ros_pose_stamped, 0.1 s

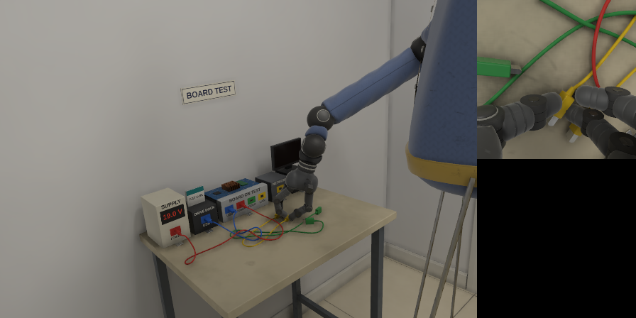R 640 -331 18, 28 19 -94, 70 63 34, 6, tips 0 -6 171, 15 27 160, -15 19 180. Base. Camera 53 648 585, 60 -74 -29, -79 -60 -10
pose: {position: {x: 0.6404, y: -0.3311, z: 0.0181}, orientation: {x: 0.406, y: 0.897, z: 0.147, w: 0.089}}
gripper: {position: 0.0064}
thumb: {thumb_x: 0.0000, thumb_y: -0.0056, thumb_z: 0.1710}
index: {index_x: 0.0152, index_y: 0.0271, index_z: 0.1600}
middle: {middle_x: -0.0152, middle_y: 0.0194, middle_z: 0.1804}
base: {forward: 0.0000, left: 0.0000, turn_left: 0.000}

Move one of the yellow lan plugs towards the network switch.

pose: {position: {x: 0.6399, y: -0.3323, z: 0.0205}, orientation: {x: 0.407, y: 0.898, z: 0.145, w: 0.088}}
gripper: {position: 0.0000}
thumb: {thumb_x: 0.0000, thumb_y: -0.0037, thumb_z: 0.1704}
index: {index_x: 0.0152, index_y: 0.0274, index_z: 0.1602}
middle: {middle_x: -0.0152, middle_y: 0.0057, middle_z: 0.1761}
